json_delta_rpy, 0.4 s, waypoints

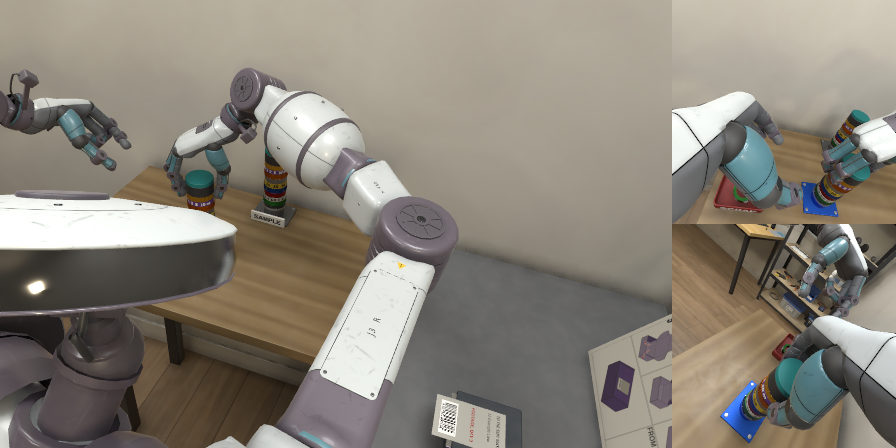R 651 360 166, 0 0 -100, -50 86 0, 55, tips 22 20 153, 30 96 155, 6 96 155. L 567 508 231, 36 -61 -71, -84 -54 4, 44, tips 22 -14 153, 21 -102 155, 8 -54 92. Camera 16 -301 792, 71 36 -61, 53 -84 12

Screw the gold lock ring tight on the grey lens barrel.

{"right": {"position": {"x": -1.1, "y": 0.8, "z": 0.0}, "rotation": {"roll": -0.2, "pitch": 0.2, "yaw": 3.5}, "grip": 0.42, "thumb": {"thumb_x": 0.2, "thumb_y": 2.0, "thumb_z": -0.4}, "index": {"index_x": 0.1, "index_y": -3.8, "index_z": -0.5}, "middle": {"middle_x": -0.2, "middle_y": -6.5, "middle_z": -0.2}}, "left": {"position": {"x": -0.3, "y": -0.1, "z": -0.2}, "thumb": {"thumb_x": -0.4, "thumb_y": -0.1, "thumb_z": 0.0}, "index": {"index_x": 0.0, "index_y": 0.2, "index_z": 0.0}, "middle": {"middle_x": 0.0, "middle_y": -0.4, "middle_z": -0.4}}}
